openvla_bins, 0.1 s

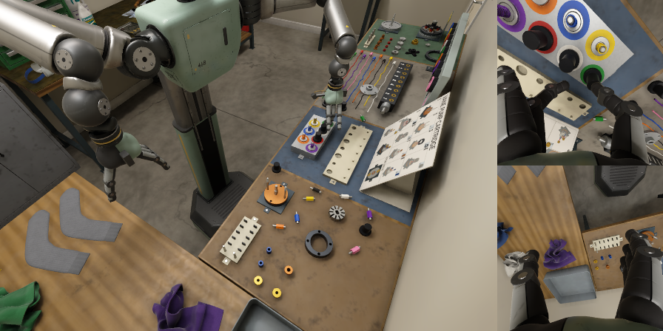R -290 32 662, 6 62 79, 68 -60 42, 126, tips 0 -75 145, 23 74 147, 0 74 147, -23 74 147. L 370 -230 1168, 7 65 75, 0 -75 66, 33, tips 0 26 145, 23 -96 135, 0 -24 146, -23 -96 135. Base. Camera 1789, -6 -62 -78

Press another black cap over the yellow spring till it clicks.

128 128 128 128 128 128 255 128 128 128 128 128 128 128 128 128 128 128 128 140 117 139 128 131 132 71 128 128 128 128 126 126 128 128 128 128 126 126 128 128 128
